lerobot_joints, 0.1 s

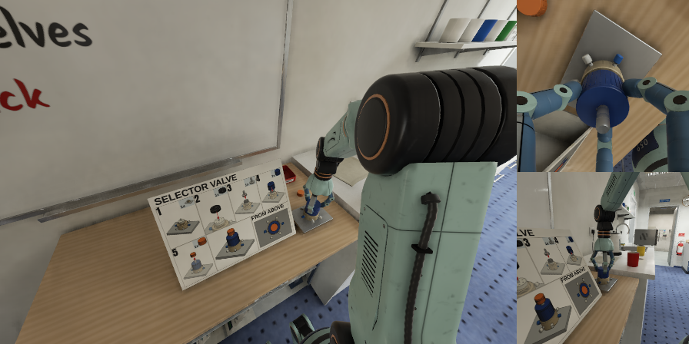R joints 37 11 113 8 49 143, 327 -247 83, 0 1 -100, -100 7 0, 50, tips 0 -33 146, 30 14 146, -27 19 146. Torso joints 230. Base. Camera 49 167 609, 67 -39 -63, -50 -86 0
{"j1.pos": 36.7, "j2.pos": 10.7, "j3.pos": 113.0, "j4.pos": 7.9, "j5.pos": 49.0, "j6.pos": 142.5, "grip.pos": 35, "thumb_x.pos": 0.0, "thumb_y.pos": -33.3, "thumb_z.pos": 145.7, "index_x.pos": 29.8, "index_y.pos": 14.2, "index_z.pos": 146.1, "middle_x.pos": -27.3, "middle_y.pos": 18.6, "middle_z.pos": 145.9, "t1.pos": 230.0, "forward.pos": 0.0, "left.pos": 0.0, "turn_left.pos": 0.0}

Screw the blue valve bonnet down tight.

{"j1.pos": 37.0, "j2.pos": 8.9, "j3.pos": 111.7, "j4.pos": 7.6, "j5.pos": 52.1, "j6.pos": 142.9, "grip.pos": 45, "thumb_x.pos": 0.0, "thumb_y.pos": -42.3, "thumb_z.pos": 145.7, "index_x.pos": 37.8, "index_y.pos": 20.2, "index_z.pos": 146.1, "middle_x.pos": -36.3, "middle_y.pos": 22.6, "middle_z.pos": 145.9, "t1.pos": 230.0, "forward.pos": 0.0, "left.pos": 0.0, "turn_left.pos": 0.0}
